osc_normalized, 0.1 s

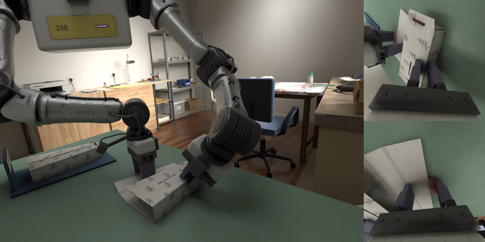R 345 120 15, 4 1 -100, -97 -26 -4, 51. L 474 221 44, -52 -38 -76, 62 44 -65, 19. Base. Camera 918 96 316, -93 24 -27, 27 96 -8

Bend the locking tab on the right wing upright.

[0.001, 0.000, 0.015, 0.000, 0.000, 0.000, -0.07, 0.000, 0.000, 0.000, 0.000, 0.000, 0.000, 0.62, 0.000, 0.000, 0.000]
